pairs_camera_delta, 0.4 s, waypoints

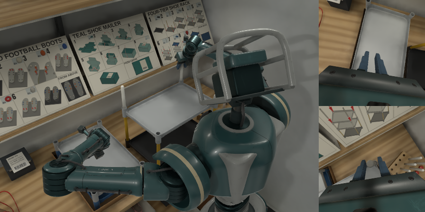R 120 -216 1582, -21 40 89, 91 -26 33, 34. L -292 206 1259, -34 42 84, 77 -39 51, 18. Base. Camera 1127, -1 -80 -60

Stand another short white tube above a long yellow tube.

R: position x=+38 y=-33 z=-63 rotation rx=-0.3 ry=-0.6 rz=-0.9 | L: position x=+0 y=+0 z=+0 | base forward=+0 left=+0 turn_left=+0.0
